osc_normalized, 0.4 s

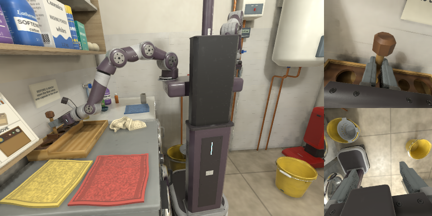R 321 -431 208, 0 0 -100, 0 -100 0, 94. L -110 816 117, 11 94 -31, 99 -11 0, 14. Base. Camera -847 353 416, 93 -12 -34, -14 -99 -4

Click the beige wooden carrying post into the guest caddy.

[0.001, -0.002, -0.001, 0.000, 0.000, 0.000, -1.00, 0.004, -0.003, 0.014, 0.000, 0.000, 0.000, 1.00, 0.000, 0.000, 0.000]
